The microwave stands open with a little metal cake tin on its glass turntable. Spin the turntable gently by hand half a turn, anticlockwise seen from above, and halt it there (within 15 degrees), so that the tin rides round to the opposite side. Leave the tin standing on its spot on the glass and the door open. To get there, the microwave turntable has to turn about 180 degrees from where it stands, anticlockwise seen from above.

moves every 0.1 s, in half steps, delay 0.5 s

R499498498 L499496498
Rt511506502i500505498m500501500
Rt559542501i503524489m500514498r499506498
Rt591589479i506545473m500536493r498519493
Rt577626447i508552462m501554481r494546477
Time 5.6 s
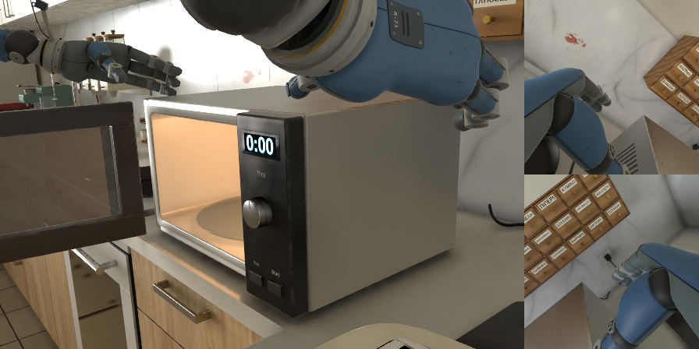C513 R533508396500541591600501499154t526483696i537667699m507668700r478668694e451408382 L429508559579536451448497414154t526517696i537333699m507332700r478331694e250473555

Rt513632427i506534471m501555468r494545474
Rt470593444m501529480r495535474
Rt470541476i502509491m500515486r497514487
Rt487509496i499503496m500503497
Rt497487511i490467525m499469520r500482514
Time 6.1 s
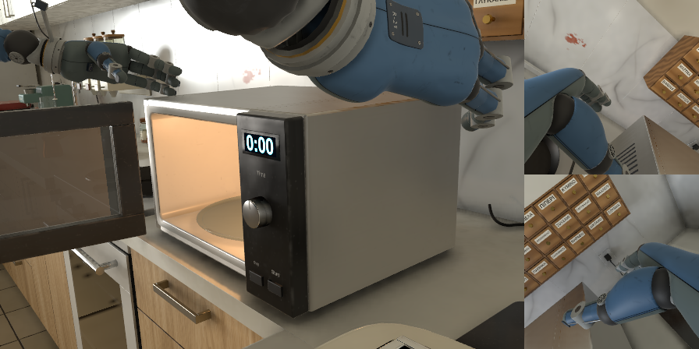C513 R533508396500541591600501499124t609548687i541699682m507697695r476684689e451408383 L429508559579536451448497414154t526517696i537333699m507332700r478331694e250473555

Rt489466519i484412542m499384528r504419533
Rt472445517i488384530m502343473r509358497
Rt453434499i498401506m504382427r510370434
Rt458447489i502447494m504454432r508431422
Rt473468490
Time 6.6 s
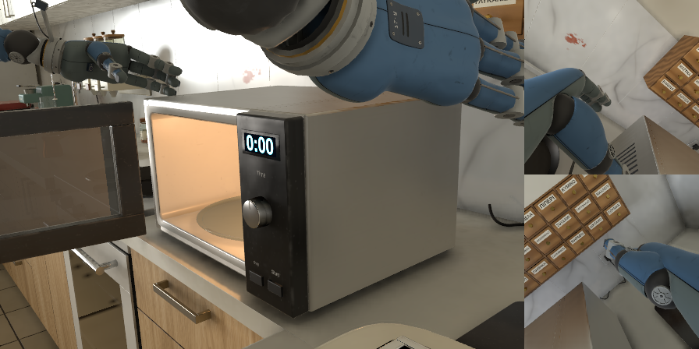C513 R533508396500541591600501499038t597658626i542711673m508731675r470722664e451408383 L429508559579536451448497414154t526517696i537333699m507332700r478331694e250473555

Rt483487495i500499500m500499492
Rt486494493i499504500r500500493
R489500488496496501500t490497496i500498498m500500499
R469502479489492503500t497499496i500499499
R441504467480484505500t497498497i500497499
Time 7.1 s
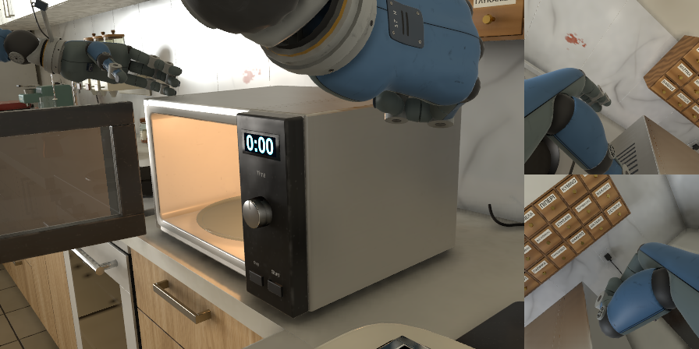C513 R532508396500541591600501500000t554579637i532573697m511570622r482564614e451408383 L429508559579536451448497414154t526517696i537333699m507332700r478331694e250473555

R416508460473478507500i500498500e476494525
R399514461466472509500t499500498i500497500
R391520467462468510500i500498500
R387524481460466509500i500501501
R384528490459466511500
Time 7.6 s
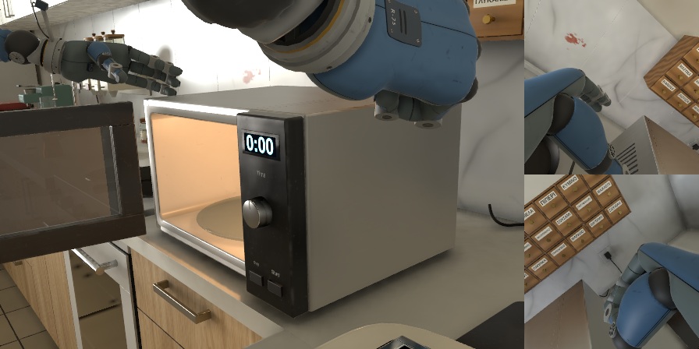C513 R530509395498544590600502502000t538571631i532577698m511570620r482564607e451408383 L429508559579536451448497414154t526517696i537333699m507332700r478331694e250473555

R383532502460466509500e441514583
R380536512460466509500e430514586
R381542523460466509500t500501500e413494567
R381546533458466509500e393468540
R382550543459466507500e376450519
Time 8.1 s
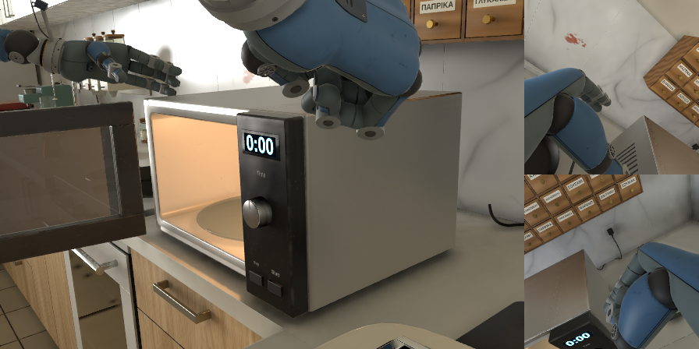C513 R508514388479564574598510519000t537570629i532577698m511570620r482564607e441406391 L429508559579536451448497414154t526517696i537333699m507332700r478331694e250473555

R381552552460466503500e366446510
R385556563461468499500e362452509
R388558572462468495500e362458505
R394560580463470492500e371460495
R400562588465470490500e386462482
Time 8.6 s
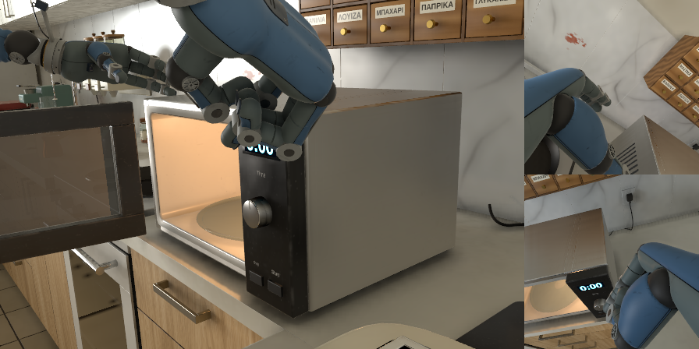C513 R487522391464577552592521533000t537570629i532577698m511570620r482564607e429405401 L429508559579536451448497415154t526517696i537333699m507332700r478331694e250473556

R409566593471472486500e407468476
R418568599474472480500e429476478
R430572607482474476500e455484481
R441574612488474470500e479494494
R458570605494478469500e495506509
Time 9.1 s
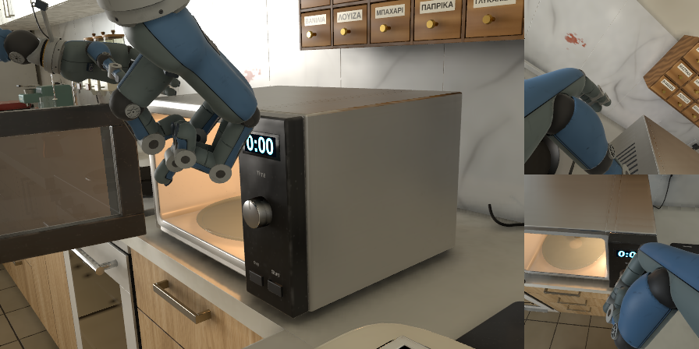C513 R466534403456587522584531544000t537570629i532577698m511570620r482564607e403395402 L429508559579536451448497415154t526517696i537333699m507332700r478331694e250473556

R474558586500482471500e507514519
R487548569503486474500e516518525
R496542557507488475500e523522529
R505538549509488476500e533526532
R513536543511490474500e538528534
